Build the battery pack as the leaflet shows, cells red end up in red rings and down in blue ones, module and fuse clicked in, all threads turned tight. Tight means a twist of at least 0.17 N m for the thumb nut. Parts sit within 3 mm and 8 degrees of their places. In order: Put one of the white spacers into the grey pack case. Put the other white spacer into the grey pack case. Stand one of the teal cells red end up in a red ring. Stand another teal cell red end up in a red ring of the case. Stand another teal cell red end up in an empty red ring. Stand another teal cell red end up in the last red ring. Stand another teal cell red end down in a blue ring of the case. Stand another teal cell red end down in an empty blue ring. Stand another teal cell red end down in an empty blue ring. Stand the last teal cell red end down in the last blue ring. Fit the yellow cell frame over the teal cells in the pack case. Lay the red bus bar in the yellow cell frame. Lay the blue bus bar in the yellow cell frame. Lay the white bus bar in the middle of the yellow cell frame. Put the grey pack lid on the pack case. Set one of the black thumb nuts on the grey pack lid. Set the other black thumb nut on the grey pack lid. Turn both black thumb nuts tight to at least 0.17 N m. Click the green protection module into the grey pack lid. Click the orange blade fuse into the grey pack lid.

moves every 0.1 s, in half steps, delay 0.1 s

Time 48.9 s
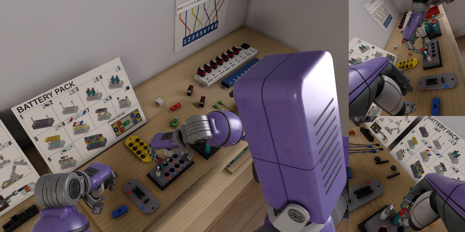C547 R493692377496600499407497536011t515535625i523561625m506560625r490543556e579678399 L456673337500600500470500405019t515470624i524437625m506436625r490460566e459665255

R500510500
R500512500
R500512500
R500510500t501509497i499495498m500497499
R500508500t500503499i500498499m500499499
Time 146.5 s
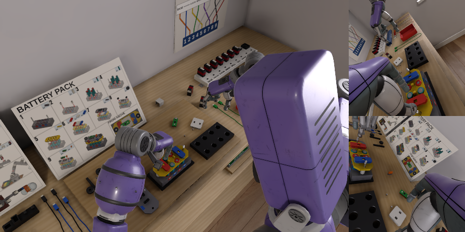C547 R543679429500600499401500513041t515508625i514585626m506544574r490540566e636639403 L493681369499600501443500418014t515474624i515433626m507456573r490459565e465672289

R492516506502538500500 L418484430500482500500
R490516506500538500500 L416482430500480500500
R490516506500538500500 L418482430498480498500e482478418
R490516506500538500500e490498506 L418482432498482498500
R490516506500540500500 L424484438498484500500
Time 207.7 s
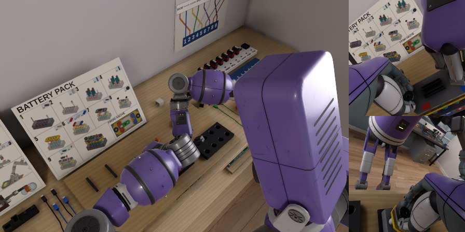C547 R513689392500600500506500400018t515529624i524563626m506562625r490540565e579647409 L492689370500600500573500431017t515469624i524436625m506437626r490460564e460646295

R502502502500604500500t503519494i498489496m500490496r500500497 L500502500500608498500t500481494i499509497m500510496r500500497
R502500502500606500500e598492508 L500500500500608498500t500479493i498510497m500511495r500500497
R502500500500598502500t504519494r500500497 L500500500500600498500r500499497
R502500500500596502500r500501497 L498500500502600498500r500499497
R502500500500596502500 L498500500502600500500
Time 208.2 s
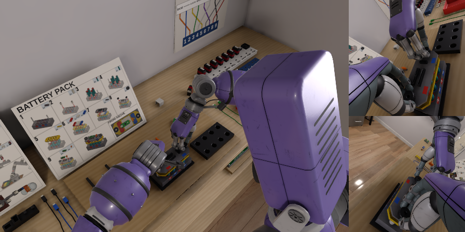C547 R513689392501600501428501430016t514530624i524562625m507562625r490540560e601646412 L491689370500600499491499400016t515468624i523437625m506437625r490459559e455646279

R502500500500596502500 L498500500500598500500
R502502498500596502500i498489496m499491496r500501498 L498500500500598500500r500499499
R502502498500600502500e500508498 L498500500500604500500
R502500498500604500500 L498500500500608500500
R500500498500606502500r500501499 L500500500500610500500t500480493m500512495r500499499
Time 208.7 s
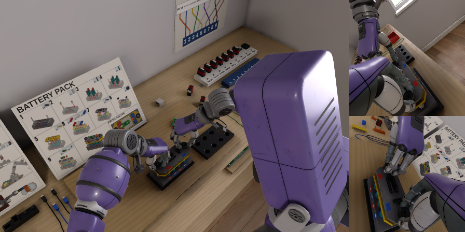C547 R514689392501600500401501517016t515531624i524562625m506562625r490542556e608646412 L491689370500600500412500453016t515468624i523436625m506437626r490458557e459649292

R498500498500604502500 L500500500500608500500e542484596
R498500498500594502500t503514495i498491497m500493497e418498500 L500500500500598502500t500485495i499508497m500509496
R498500498502574500500t501505498i500497499m500498499 L500500500500576502500t500495499i500502499m500503499
R500500498502548500500t501500500i500501500m500501500r500499501 L500500500500548502500t501500500i500499500m500499500r500501501
R500500498502512500500t500499500i500502500m500502500 L498500500500510502500t501501500i500498500m500498500
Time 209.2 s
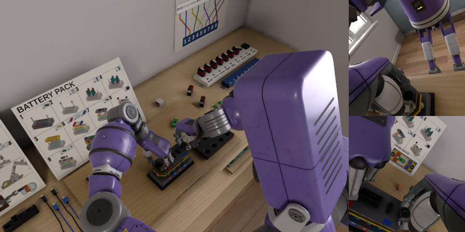C547 R514689392500600500442501582018t515529624i524562625m506562625r490543556e592647411 L491689370501600500405501532018t515469625i524436625m506437626r490457556e468647311

R500500498500478500500i500502500m500502500 L498500498500476502500t500501500i500498500m500498500e486498482
R500500498500444500500t500498500i500503500m500502500 L500500498500440500500t500502500i500498500m500498500
R500500500500420500500t500497500i500503500m500503500e576488502 L500500498500414500500t500503500i500496501m500496500e456506426
R500500500500404500500t500498500 L500502498500400500500i500497500
R500498502498396502500m500502500 L500500498500392500500t500503500i500499500m500499500r500500502
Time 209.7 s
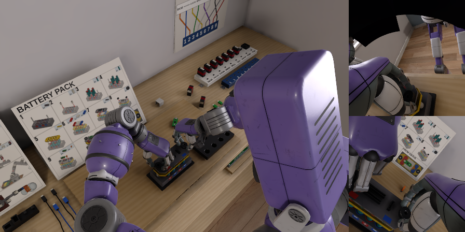C547 R514689392501600500420501560024t515527624i524566625m506565625r490542557e600646412 L491689370499600500400499500024t515472625i524432626m506433626r490458557e463647302

R502498502498398502500i500501500r500499504 L502498500502392498500i500501500r500501505e466494410
R500498502498398502500r500499505 L502498500502392498500r500501505
R500498502498404502500r500498506 L502498500502396498500i500501500r500501505
R498500502498408502500r500499505 L502500500502402498500r500501504
R498500502498408502500r500500504 L504500500502404500500r500501503
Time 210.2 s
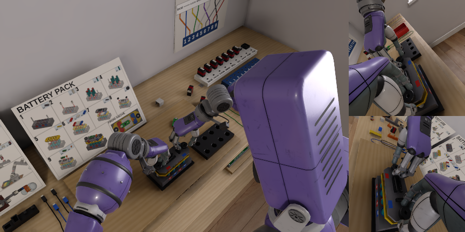C547 R514689392501600500405501468026t515526624i524568625m506567625r490540563e608645412 L491689370500600499448499415028t515474625i524432626m506432626r490459563e455644279

R498500502498404500500e440510504 L504500500502400500500r500500502e502522498
R498500502500402500500 L502498500502398500500
R498500500500396500500 L502500502502390500500
R498500500500394500500t500503500i500496500m500497500 L502498502502388500500t500495500i500505500m500505500
R500500502500398500500i500495500m500496500e404494486 L502500502500394500500t500494500i500506500m500506500
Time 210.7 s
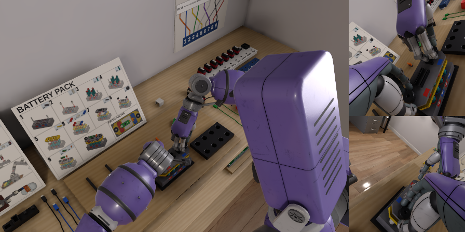C547 R513689392500600499465499406026t515526624i524568625m506567625r490540566e588648411 L492689370500600500537500407027t515474625i524432626m506432626r490460566e457648287

R500500502502414500500t500503500i500495500m500496500 L500498502500408502500t500494500i500506500m500506500
R500500500502436498500t500503501i499500500m500495500 L502500502500430502500t500499500i500501500m500506500e528494566
R500500500502462498500m501501500 L502500500498460502500t502492498i499503499m500503498e516480540
R500500500502496498500t501500500i500498500m501500500 L500500500498498500500t503484495i499507497m500507496r500500497
R502502500502530500500t501508497i499492498m500496498r500500499 L502500500498532500500t503479493i499509497m500508495
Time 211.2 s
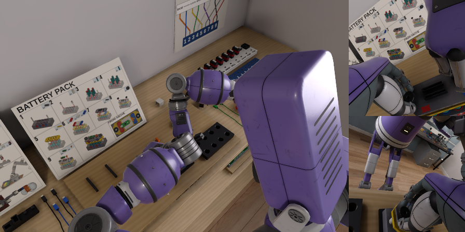C547 R513689392500600499522499402020t515529625i523566626m506564625r490540566e576647408 L492689370500600500583500445018t514471625i524437626m506437626r490460566e462646299

R502502500502562500500t501516494i499489497m499491496r500500497 L500500498500564500500i499509497r500500497
R502500502500584500500t502520493i498489496m499489495e580500518 L500500498500588500500i498510497m500509496r500500497
R502500502500598500500r500500497 L500500498500602500500t502480493
R502500500500606500500i498489497m500490497r500500497 L500500498500608500500t502479493i498512497m500511496r500500497
R502500500500602502500 L500500500500604498500i498512496r500499497
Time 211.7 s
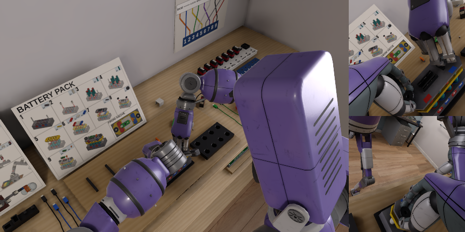C547 R514689392501600501458501409016t514531624i524563625m506562624r490540562e595647412 L492689370499600500529500404016t516468624i524437626m506438625r490460561e456646282

R502500500500596502500r500500497e578486500 L500500500500602498500
R502500500500594502500 L500500500500598498500r500499498
R502500500500596502500m500490496r500501497 L498500498500598498500
R502500498500598502500 L498500498500600498500r500499498
R500500498500598500500e514504500 L498500500500604500500
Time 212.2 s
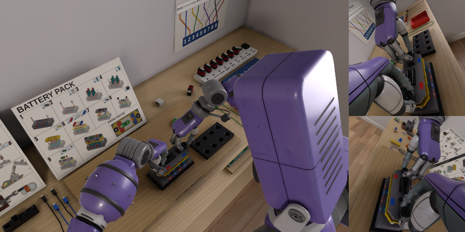C547 R514689392501600501406501465016t514531624i524563626m506562625r490541558e608644412 L491689370500600500451500413016t516468624i524437626m507437626r490458557e456647280

R500500498500600500500r500501499 L498500500500604500500
R500500498500604502500 L500500500500608500500
R500500498500604502500 L500500500500608500500e538486594
R498500498500598502500 L500500500500602502500
R498500498502586500500t502511497i499494498m499495498e422498500 L498500500500588502500t500488496i499507498m500506497e542478578
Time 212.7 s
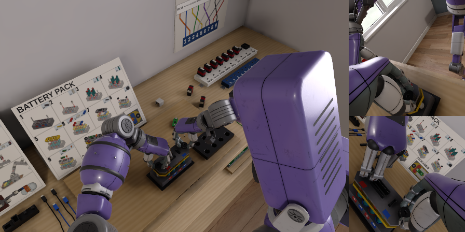C547 R514689392500600499414501551016t514531624i524563625m507562625r490542556e604646412 L491689370501600500401501489016t516468624i524437625m507437626r490458556e462649299

R498500498502562500500t500501500i500499500m500499500 L498500500498564502500t500499500i500501500m500501500
R498498498502540500500t500499500i500501500m500501500 L498500500498542502500t500501500i500499500m500499500
R500500500500518500500t500499500i500502500m500502500 Lt500501500i500498500m500498500
Rt501499500i500503500m500502500 L500500498t500501500i500498500m500498500
Rt501498500i500503500m500503500 L500500498500500500500t500502500i500498500m500498500
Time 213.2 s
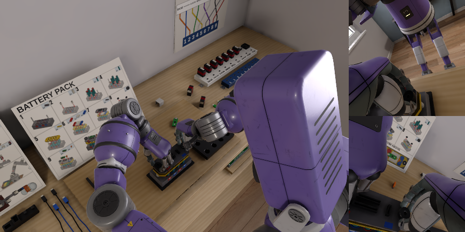C547 R513689392500600500449500586020t513528624i524564626m506564625r490542556e590646411 L491689370500600500408500539020t516471625i524435626m506436626r490458556e469646312

Rt501497500i500503500 Lt500504500i500497500m500496500r500501503
Rt500498500m500503500r500500501 Lm500496499r500502506
Rr500499505 Li500499500m500498500r500502506
R500500498500494500500r500499505 L500500500500494500500r500501506
R500500498500480500500t501500500r500499506 L500500500500478500500m500501500r500500504
